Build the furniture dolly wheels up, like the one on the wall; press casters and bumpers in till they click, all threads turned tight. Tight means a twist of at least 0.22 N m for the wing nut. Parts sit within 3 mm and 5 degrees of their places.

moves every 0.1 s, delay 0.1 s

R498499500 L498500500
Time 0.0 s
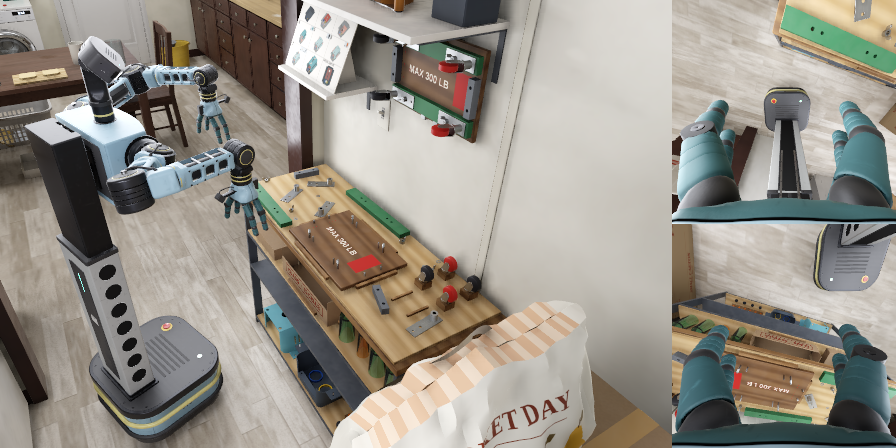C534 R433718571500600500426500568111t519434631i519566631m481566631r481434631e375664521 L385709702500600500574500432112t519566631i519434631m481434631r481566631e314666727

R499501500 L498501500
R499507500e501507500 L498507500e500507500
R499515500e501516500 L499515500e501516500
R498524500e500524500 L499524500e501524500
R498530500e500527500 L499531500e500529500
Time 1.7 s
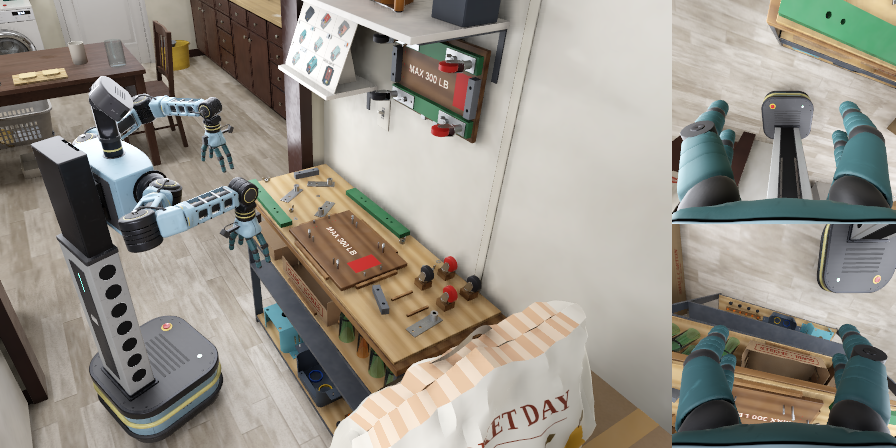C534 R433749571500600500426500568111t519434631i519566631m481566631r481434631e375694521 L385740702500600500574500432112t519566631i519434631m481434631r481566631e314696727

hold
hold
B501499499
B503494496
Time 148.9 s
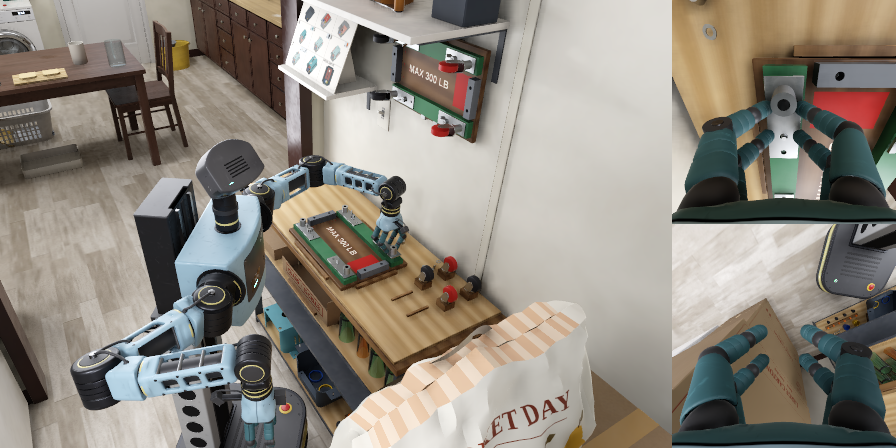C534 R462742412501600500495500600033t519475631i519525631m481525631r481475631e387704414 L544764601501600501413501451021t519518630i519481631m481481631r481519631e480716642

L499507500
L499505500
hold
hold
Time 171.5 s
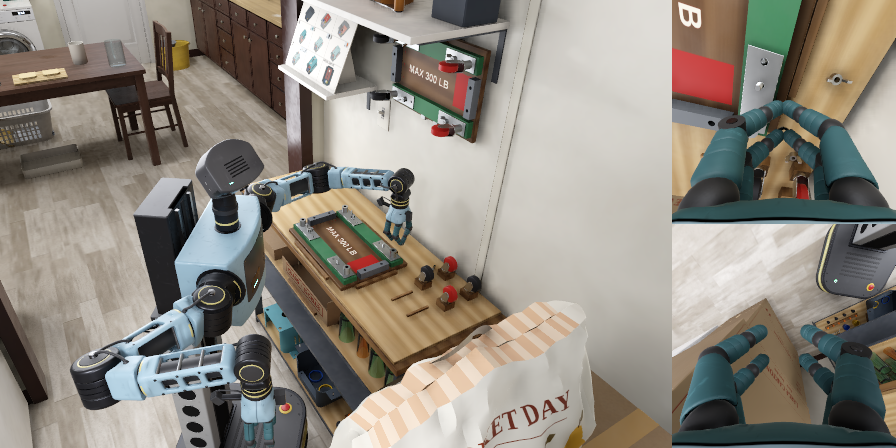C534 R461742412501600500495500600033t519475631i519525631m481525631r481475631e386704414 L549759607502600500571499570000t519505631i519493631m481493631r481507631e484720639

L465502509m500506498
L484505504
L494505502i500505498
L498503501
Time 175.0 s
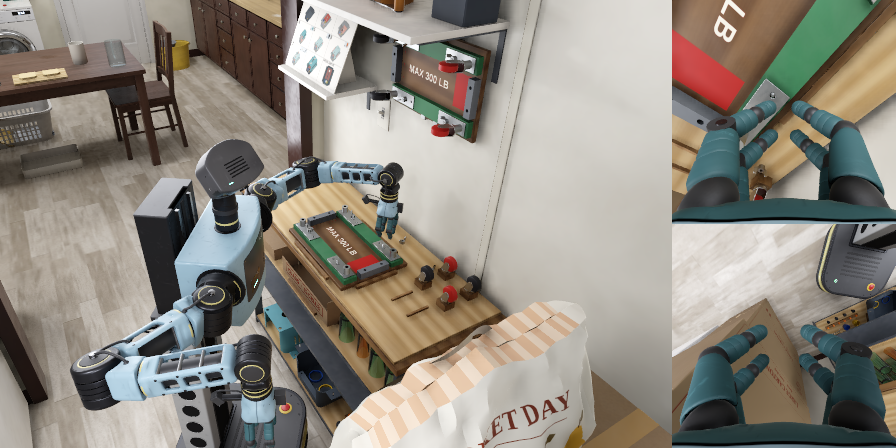C534 R462742412501600500495500600033t519475631i519525631m481525631r481475631e387704414 L545759615500600500529501596015t519515631i519484631m481485631r481515631e476719645

L529508521500441500500
L527508520500444499500
L524507518501450499500
L519506515501460499500
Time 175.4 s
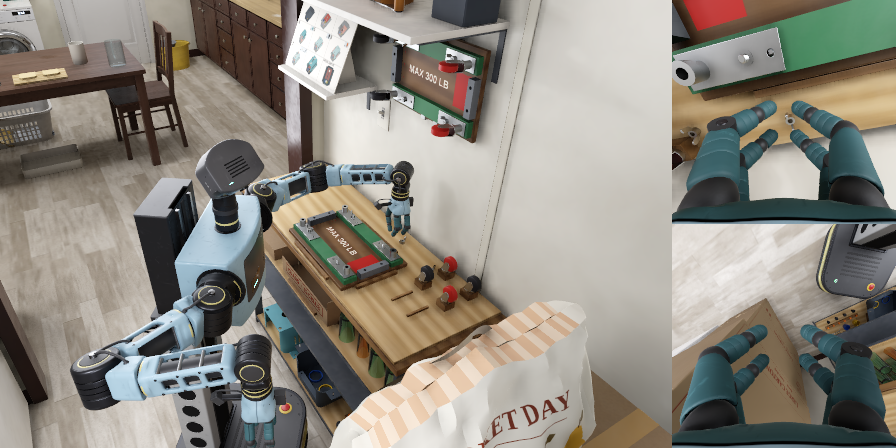C534 R462742412501600500495500600033t519475631i519525631m481525631r481475631e387704414 L554762622499600499464500593014t519515631i519485631m481485631r481515631e482721640

L513504511501472499500
L507503506501484499500
hold
hold
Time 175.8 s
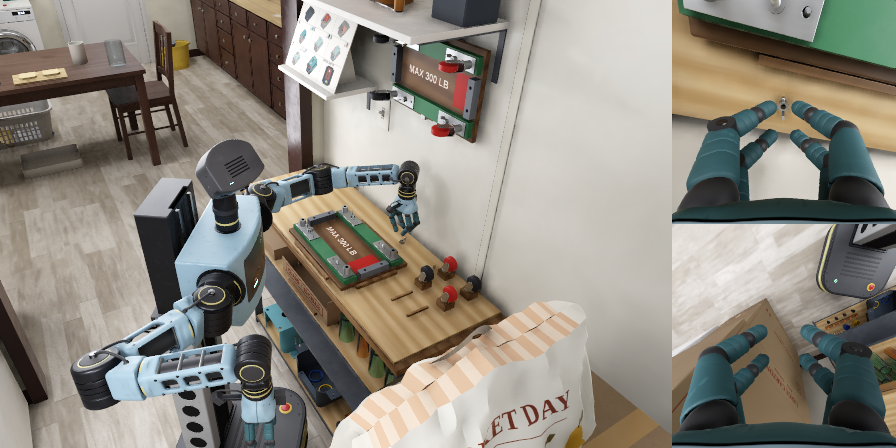C534 R462742412501600500495500600033t519475631i519525631m481525631r481475631e387704414 L560763626500600500432500574014t519515631i519485631m481485631r481515631e485722637

hold
hold
L499510500499503500500
L500521500499505500500
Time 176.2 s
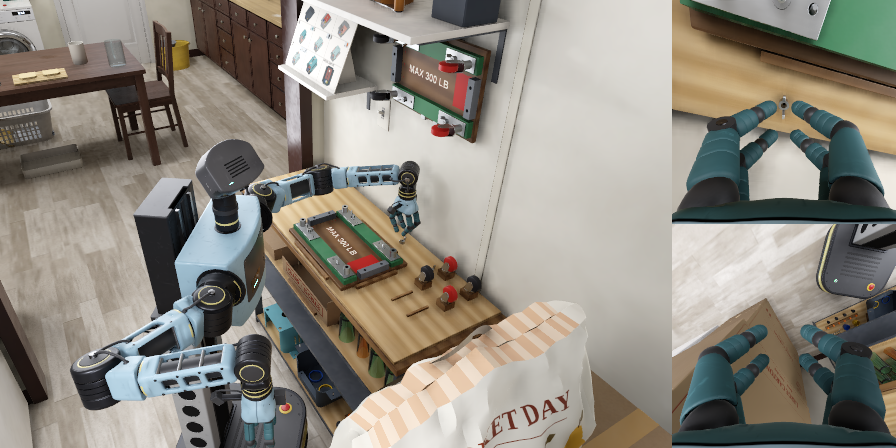C534 R462742412501600500495500600033t519475631i519525631m481525631r481475631e387704414 L560764626500600500431500572014t519515631i519485631m481485631r481515631e486722637

L500526501
L500524501
L499518500
L499512500t500496500i500505500m500506500r500495500
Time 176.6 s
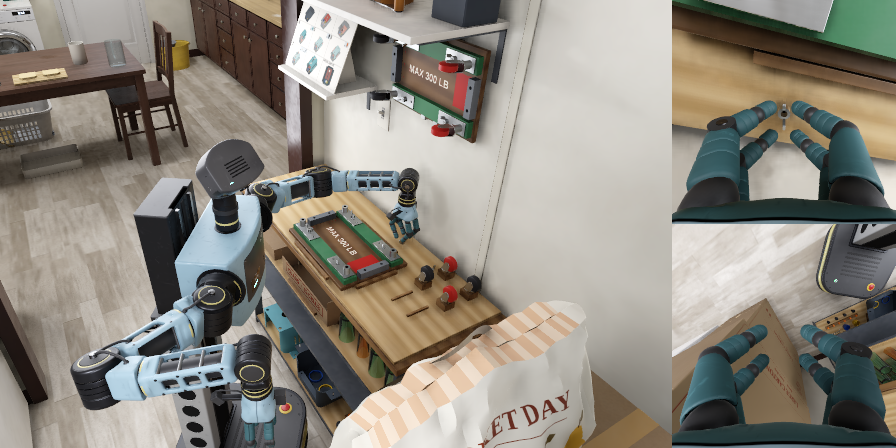C534 R462742412501600500495500600033t519475631i519525631m481525631r481475631e387704414 L560771626500600500434500575014t519515631i519485631m481485631r481515631e485724637

hold
Lt500496500i500505500r500495500
L499500500t500496500i500505500m500506500r500495500
Lt500496500i500505500m500506500r500495500
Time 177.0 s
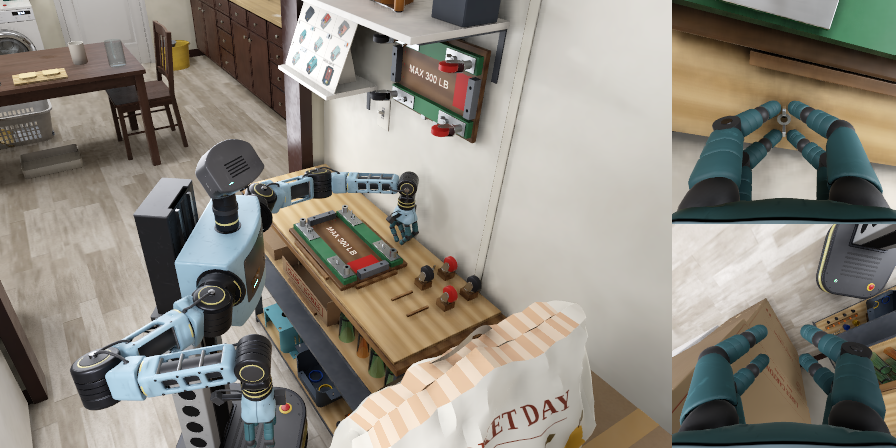C534 R462742412501600500495500600033t519475631i519525631m481525631r481475631e387704414 L560774626500600500434500575005t519511631i519489631m481491631r481510631e485725637

Lt500496500i500505500r500495500
Lt499500500i500501499m500503499r500498499
Lt500497498i500506497m500508496r500493497
Lt500494497i500511494m500513493r500488494
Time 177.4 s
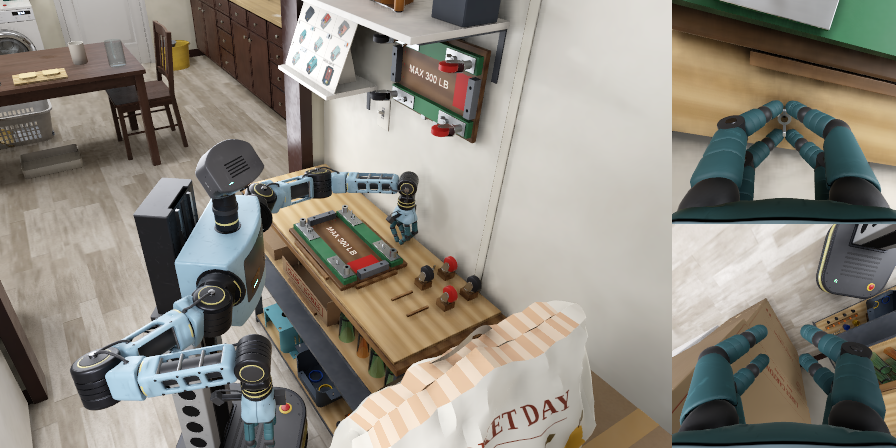C534 R462742412501600500495500600033t519475631i519525631m481525631r481475631e387704414 L560774626500600500434500575001t518509631i519492632m481493632r481509632e485725637

Lt500491496i500514493m500515492r500485492
Li500513494
L499496500
L499493500t500493497r500486493
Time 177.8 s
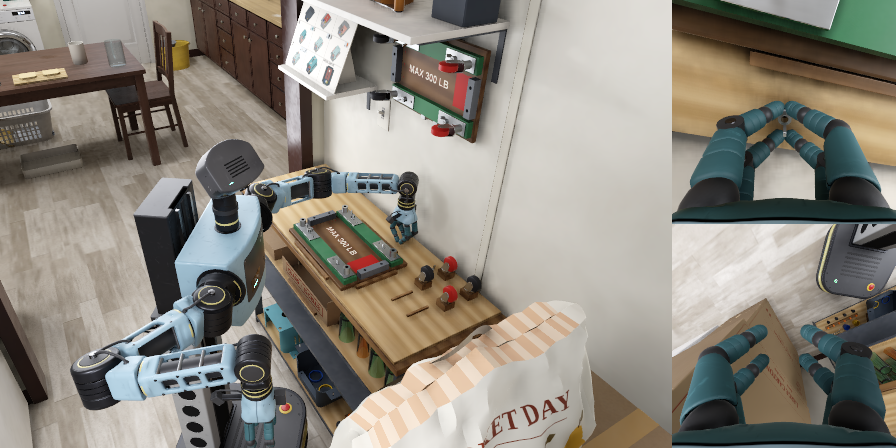C534 R462742412501600500495500600033t519475631i519525631m481525631r481475631e387704414 L560774626500600500434500575000t519508630i519493630m481494631r481508631e485725637

L497489498500502500500
L493484494500504500500e497493504
L481474481500513500500e490490510
L467465468500522500500
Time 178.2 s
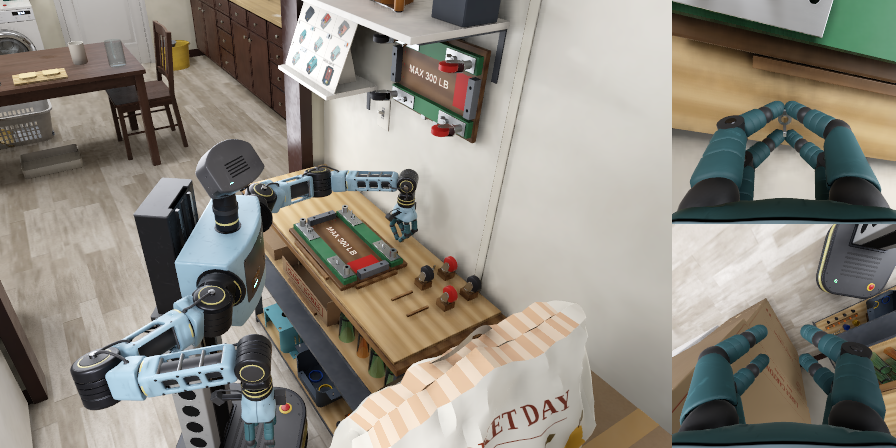C534 R462742412501600500495500600033t519475631i519525631m481525631r481475631e387704414 L559770625500600500436500577000t519508630i519493630m481494631r481508631e484724638

L455461456500531500500
L450465452500534500500
L458477461500528501500
L472489474500518501500
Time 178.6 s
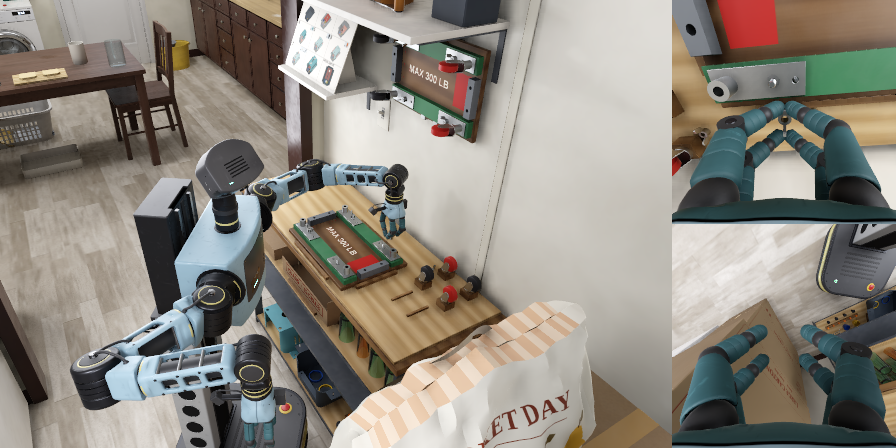C534 R461742412501600500495500600033t519475631i519525631m481525631r481475631e387704414 L546759612501600500463500593000t519508630i519493630m481494631r481508631e479720643

L485499487499509502500
L493502494499504501500
L497502498
hold
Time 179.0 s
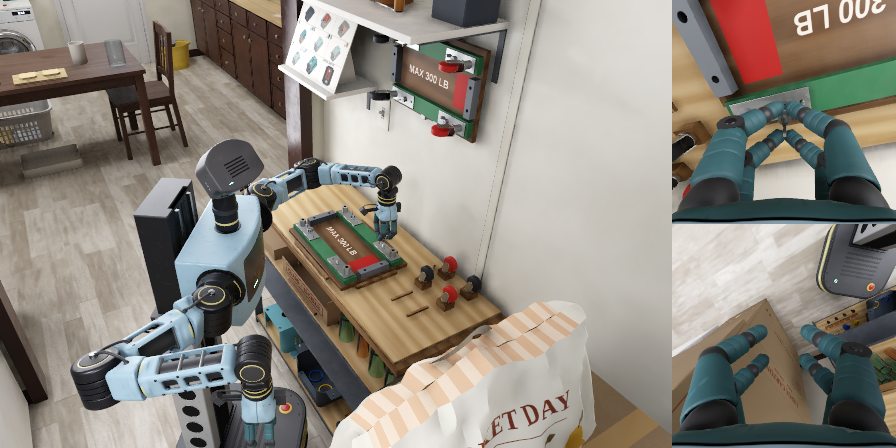C534 R462742412500600500495500600033t519475631i519525631m481525631r481475631e387704414 L541758607500600500474500597000t519508630i519493630m481494631r481508631e477720644

hold
L499500500
L500501500500500502500
L500503500499500503500
L501504499499500504500
